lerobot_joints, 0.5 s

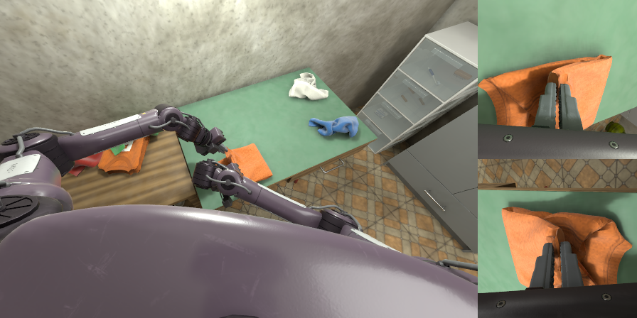R joints 24 1 -74 88 -9 -109 44, 366 61 84, 34 -37 -86, -49 71 -50, 7. L joints 45 53 -70 97 -47 -11 -30, 486 141 85, 22 -45 -86, 49 -72 50, 4. Torso joints 798. Base. Head 10 62. Camera 118 14 729, 46 8 -88, 17 -99 0
{"right_j1.pos": 24.4, "right_j2.pos": 0.8, "right_j3.pos": -74.5, "right_j4.pos": 87.5, "right_j5.pos": -9.4, "right_j6.pos": -108.8, "right_j7.pos": 43.6, "right_grip.pos": 7, "left_j1.pos": 45.0, "left_j2.pos": 52.8, "left_j3.pos": -70.4, "left_j4.pos": 97.1, "left_j5.pos": -47.4, "left_j6.pos": -11.3, "left_j7.pos": -30.2, "left_grip.pos": 3, "t1.pos": 797.6, "forward.pos": 0.0, "left.pos": 0.0, "turn_left.pos": 0.0, "pan.pos": 9.9, "tilt.pos": 61.9}

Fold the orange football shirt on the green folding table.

{"right_j1.pos": 26.1, "right_j2.pos": -2.7, "right_j3.pos": -80.3, "right_j4.pos": 79.5, "right_j5.pos": -8.4, "right_j6.pos": -106.6, "right_j7.pos": 47.6, "right_grip.pos": 7, "left_j1.pos": 39.7, "left_j2.pos": 55.3, "left_j3.pos": -71.1, "left_j4.pos": 95.6, "left_j5.pos": -38.6, "left_j6.pos": -7.7, "left_j7.pos": -36.1, "left_grip.pos": 1, "t1.pos": 797.6, "forward.pos": -0.1, "left.pos": 0.0, "turn_left.pos": 0.0, "pan.pos": 9.9, "tilt.pos": 61.9}
